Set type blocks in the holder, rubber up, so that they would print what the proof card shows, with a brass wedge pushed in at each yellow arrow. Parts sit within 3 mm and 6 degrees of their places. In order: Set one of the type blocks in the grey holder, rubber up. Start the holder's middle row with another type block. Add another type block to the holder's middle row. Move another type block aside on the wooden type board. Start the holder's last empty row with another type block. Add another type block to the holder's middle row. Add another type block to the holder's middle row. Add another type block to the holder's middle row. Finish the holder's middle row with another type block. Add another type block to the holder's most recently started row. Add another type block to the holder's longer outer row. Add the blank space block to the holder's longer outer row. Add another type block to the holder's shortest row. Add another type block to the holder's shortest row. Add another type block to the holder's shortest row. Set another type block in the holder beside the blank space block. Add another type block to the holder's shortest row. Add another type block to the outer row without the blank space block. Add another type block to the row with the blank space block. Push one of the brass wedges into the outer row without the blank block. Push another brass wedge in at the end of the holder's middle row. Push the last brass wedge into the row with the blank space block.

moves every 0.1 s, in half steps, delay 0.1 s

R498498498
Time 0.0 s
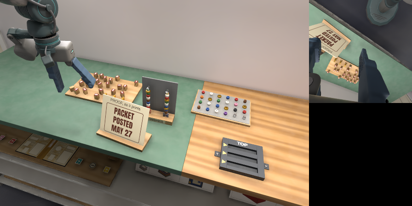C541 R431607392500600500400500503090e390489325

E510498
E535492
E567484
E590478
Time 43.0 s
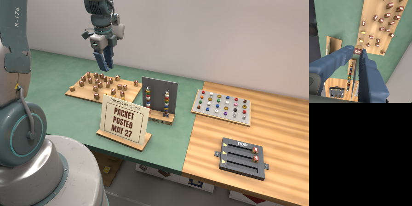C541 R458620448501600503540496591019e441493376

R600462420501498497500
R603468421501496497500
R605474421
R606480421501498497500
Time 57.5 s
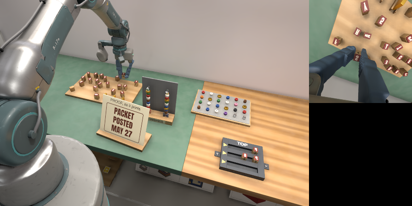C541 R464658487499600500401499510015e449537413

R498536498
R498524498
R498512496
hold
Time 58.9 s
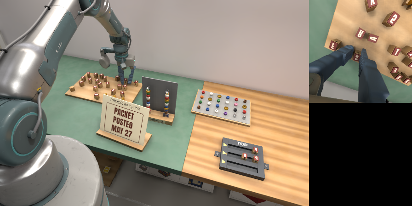C541 R466667487500600500401500510020e450542415

hold
hold
hold
R498482498
R498470498
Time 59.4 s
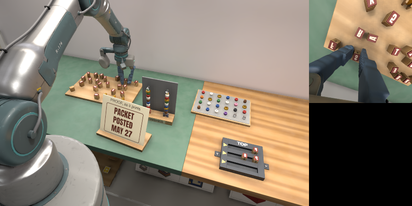C541 R466667487500600500401500510020e449542415

R496468498500498500500
R496476496500496500500
R494482501500486500500
R490484503500474500500
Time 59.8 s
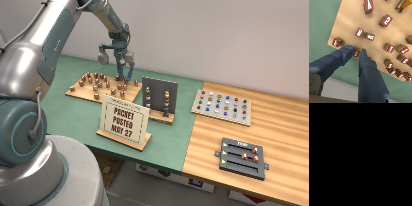C541 R466661487500600500400500508020e449539413

R484486505500456500500
R482486504500442500500
R482486504500432500500
R483486504500428500500
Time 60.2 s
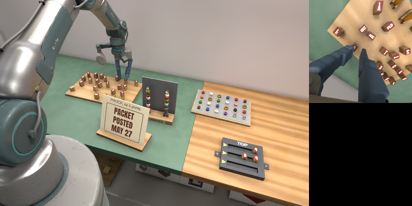C541 R463659488500600500404500473020e447537413

R481488506502430501500
R479490505502436501500
R481492504500448500500
R483494504500462500500
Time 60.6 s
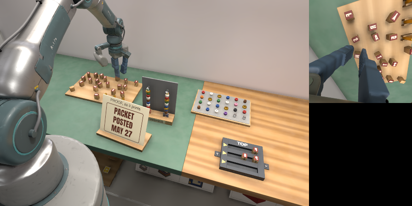C541 R459657490500600501427500431020e445537413

R490502501500478500500
R497508500
R499508498500498500500
hold
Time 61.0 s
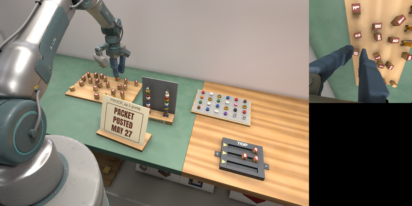C541 R457658491500600500438500422020e444538414

hold
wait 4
R500504497500502500503
R500512497
R499520498
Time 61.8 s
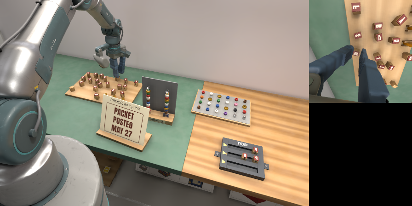C541 R457659491500600500437500422020e444538414

R499520498
R499520498
R502518499
R502514499
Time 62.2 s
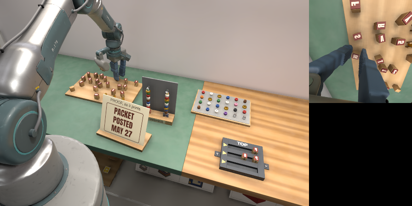C541 R457664491500600500437500422023e444541416

R499508498
hold
hold
hold
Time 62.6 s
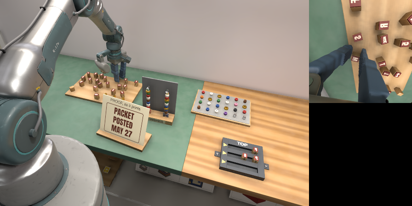C541 R457666491500600500437500422023e445543416

R500498497500500500493
hold
hold
R499496498
hold
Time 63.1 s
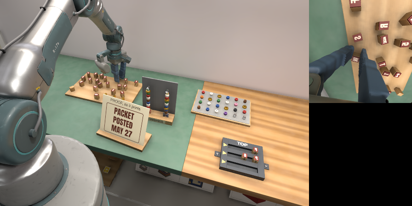C541 R457666491500600500437500422019e445543416

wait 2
R499478498
R500458497
R505442496500502500500
R517440492500506500500
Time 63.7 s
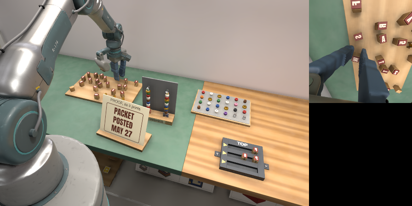C541 R458662491500600500437500422019e444541415

R546442483500514500500
R578446474498520501500
R603450462499530501500
R615456453499536501500
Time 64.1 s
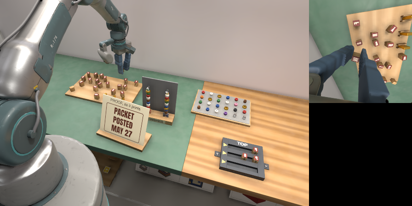C541 R467651488500600500430500428019e449533411

R618460446499542501500
R619462441497548500500
R614466435497552501500
R613466432499556502500
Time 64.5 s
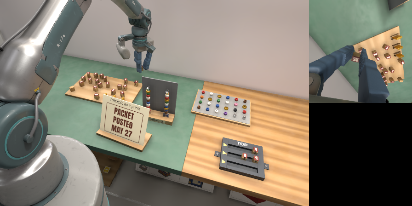C541 R491643478498600499412498452019e462527403

R609468427499558502500
R610470423497560501500
R605474418498564502500
R603476416500566502500
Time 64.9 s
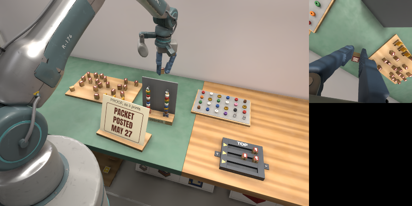C541 R512637465496600500401496487019e474522394

R600478412500566502500
R598482409500568502500
R595486403501568502500
R594488400501568502500
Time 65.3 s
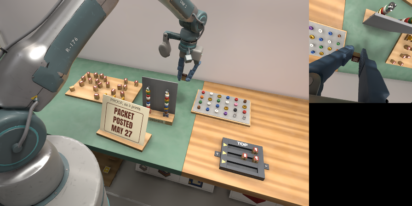C541 R537633445494600503409493540019e485519383

R590492397501568502500
R586498395501566502500
R582502392501564501500
R579506389502564501500
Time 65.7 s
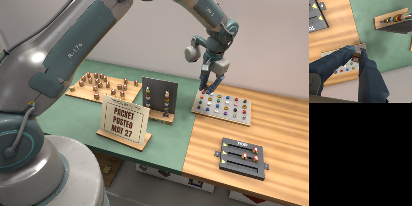C541 R556632424494600507439491579019e494518371

R576512387503562499500
R570518385503558499500
R565524382503554499500
R560532382502552500500
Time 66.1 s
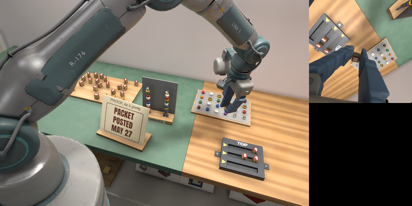C541 R573635400497599512480488597019e502518358

R556540381500548500500
R550546385500542498500
R541556393500536498500
R531562405502530498500
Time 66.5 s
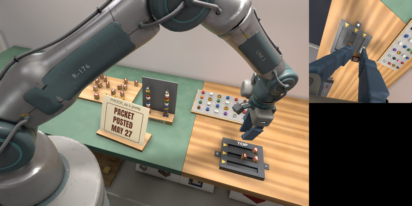C541 R585643376501599513514487598019e510523346

R519564433500520498500
R508560459499512498500
R501546483499506498500
R498530494
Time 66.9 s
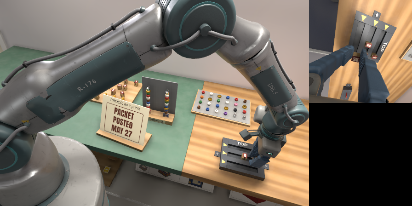C541 R590657361504599513530486594019e517530339

R497512499
hold
hold
R497498499
hold
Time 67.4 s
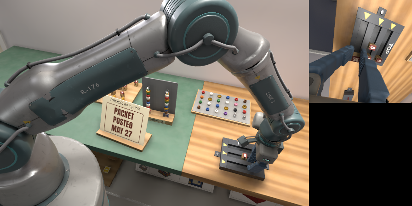C541 R590661360504599513531486594019e518533339

hold
R497496499
hold
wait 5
R498506501504500499500
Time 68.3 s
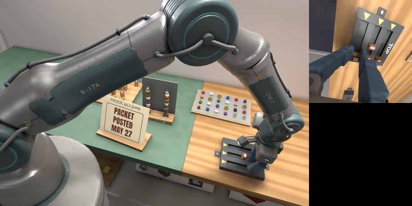C541 R590661361504599513531486594019e518533339

R500514500506500498500
R499516498
R499508498502500499500
R497504497
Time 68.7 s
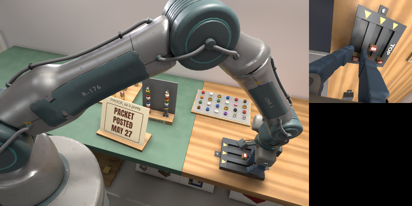C541 R590664361505599516531483594019e519534338

R497502497
R497504497494498502500
R499504498487498504500
R502504499483500505500
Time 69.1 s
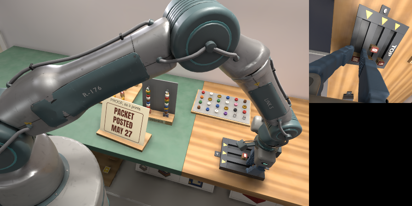C541 R590666361504599513530486594019e519536339

R502502499485500505500
R504500499489500504500
R504498499
hold
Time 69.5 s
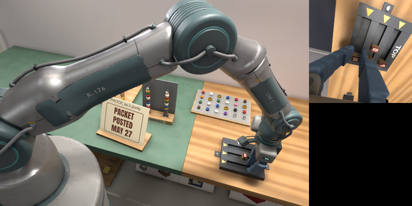C541 R591666361500600503531497595019e520539342

hold
hold
R497496499500500500510
R497496499500500500504
R498496501
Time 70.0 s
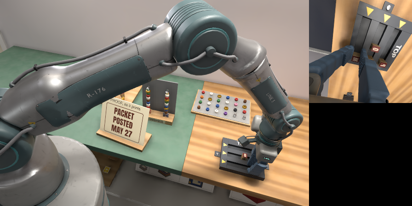C541 R591666361500600503531497595020e520540343

hold
hold
hold
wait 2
R498480501
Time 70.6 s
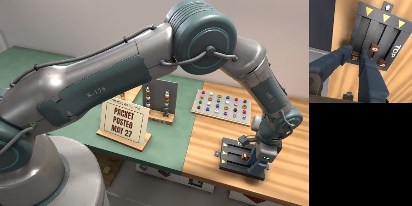C541 R592666361500600503531497595023e520540343

R499462503
R499448515
R496446535
R494444567500498500500
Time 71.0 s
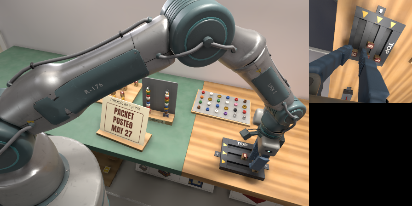C541 R592660362500600503531497595023e519536343

R490446593
R483450612500498500500
R477456620500496500500
R469462623500496500500
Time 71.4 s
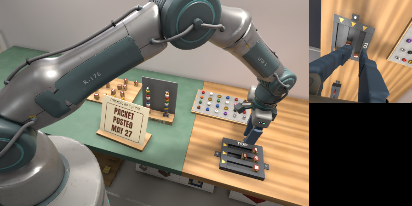C541 R589649384501600503530497595023e514532352

R463470622500496500500
R456474619500496500500
R450476618
R445480617502496499500
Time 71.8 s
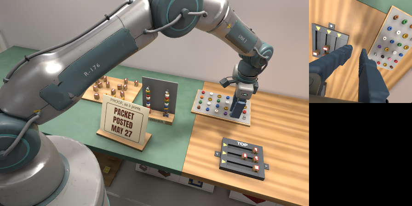C541 R582643410501600502527498596023e509533365

R438484614500494500500
R430488610501494502500
R426488607500496502500
R420492602500496500500
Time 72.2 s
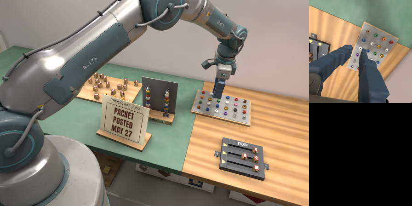C541 R569640434500600501524499597023e502535378

R415494600502494500500
R409498595502494500500
R405498590500496500500
R399500584500496500500
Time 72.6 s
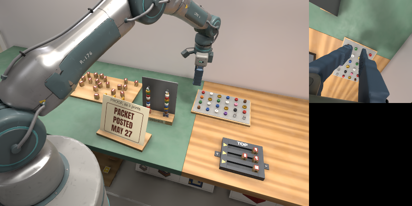C541 R551640455500600501520499598023e493536389

R395502578500494500500
R391506572
R388508567500496502500
R383510561500496502500
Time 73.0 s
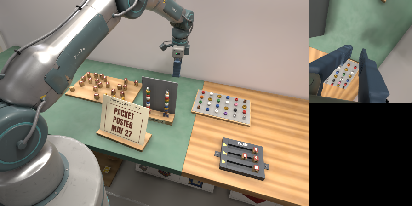C541 R529641472501600500517499599023e482537398

R379512556500494500500
R378514549
R377516542500496500500
R376516535500496502500
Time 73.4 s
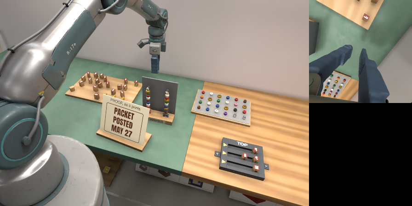C541 R504645484501600500514500599023e469537406

R373520531
R376524523500498502500
R383530516500498500500
R406534509
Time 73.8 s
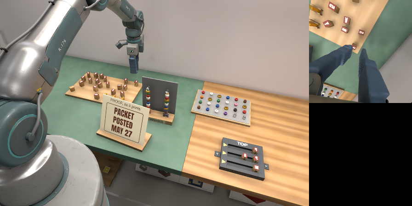C541 R481649490500600500512500599023e456537411

R430536504
R462532500500498502500
R486524498
R498510496
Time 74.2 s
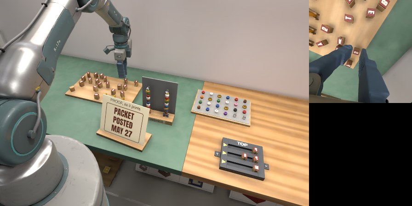C541 R466657491500600499510501599023e449539414

hold
hold
R498498498
hold
hold
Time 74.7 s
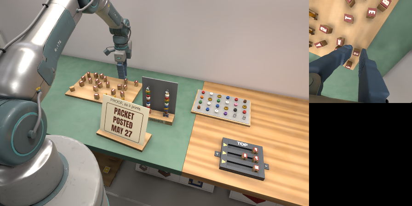C541 R466658491500600500510500599023e449540414

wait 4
R500496496
hold
hold
hold
R500506500
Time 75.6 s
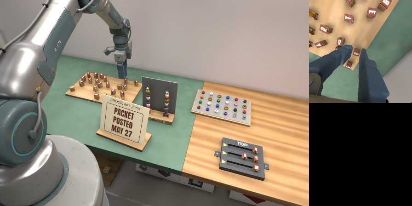C541 R466658491500600500510500599023e449540414

R502514500
R500520498
R500520498
R498520496
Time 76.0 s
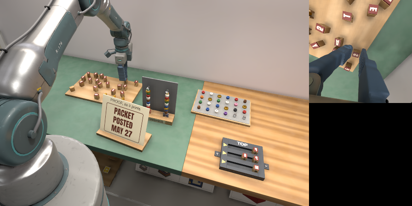C541 R466662491500600499510501599023e449542415

R500518496
R498514496
R498508496
hold
